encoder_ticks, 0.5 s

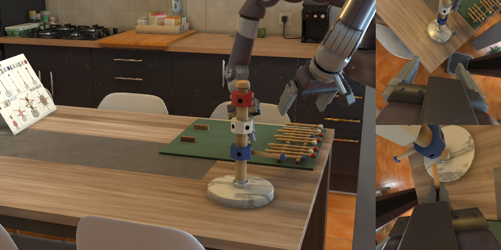R joints 24 61 20 87 -130 -38 58, 417 -231 885, -1 52 -85, 77 -54 -34, 11. L joints 19 19 41 82 -135 -58 44, 453 180 1099, 5 -62 -79, -100 -8 0, 94. Torso joints 845. Base. Camera 1072 1366 1445, -26 -92 -29, -96 27 -1
2320,2745,2276,3036,573,1619,2710,11,2261,2265,2513,2983,514,1389,2552,94,845,0,0,2048

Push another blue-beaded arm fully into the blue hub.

2309,2750,2270,3030,570,1612,2722,0,2261,2266,2513,2983,514,1388,2552,94,845,0,0,2048
